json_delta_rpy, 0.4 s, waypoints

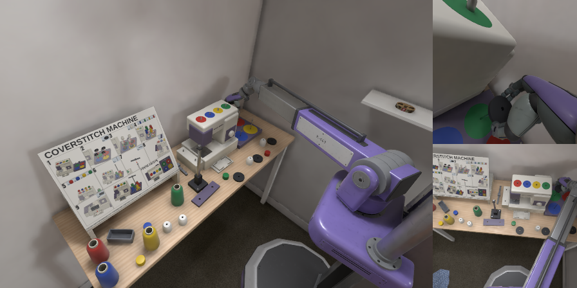R 794 -304 159, -1 0 -100, 95 31 -1, 52, tips 15 13 122, 24 81 123, 6 80 123, -8 28 65, -17 31 56. Base. Camera 203 705 921, 41 -63 -66, -79 -61 8

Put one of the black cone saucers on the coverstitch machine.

{"arm": {"position": {"x": -1.1, "y": 2.0, "z": -49.0}, "rotation": {"roll": 0.1, "pitch": -0.1, "yaw": 0.4}, "grip": 0.41, "thumb": {"thumb_x": 0.0, "thumb_y": 9.0, "thumb_z": -1.0}, "index": {"index_x": 0.1, "index_y": -3.4, "index_z": 0.0}, "middle": {"middle_x": 0.0, "middle_y": -6.5, "middle_z": -1.0}, "ring": {"ring_x": -0.3, "ring_y": 0.2, "ring_z": -1.0}, "little": {"little_x": 0.0, "little_y": 0.3, "little_z": 1.4}}, "base": {"forward": 0.0, "left": 0.1, "turn_left": 0.0}}
